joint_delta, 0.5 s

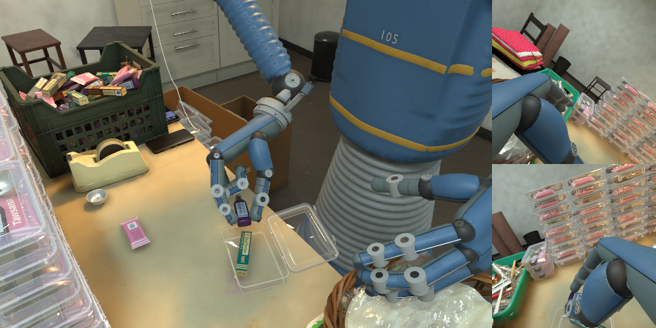R joints 99 9 51 106 17 60 -1, 701 140 145, 31 67 -68, 91 -40 2, 8, tips 25 53 197, 29 102 200, 11 71 101, -18 68 90. L joints 143 46 -18 131 -53 55 60, 603 378 262, 50 -77 -40, -83 -56 4, 154, tips 26 17 196, 37 -167 199, 7 -168 200, -22 -169 194. Torso joints 253. Camera 1022 618 703, -45 -66 -60, -82 57 0

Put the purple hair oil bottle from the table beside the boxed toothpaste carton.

R444394560430583670565492t502516495i503481494m500501500r500501500 L500499501501501500499500
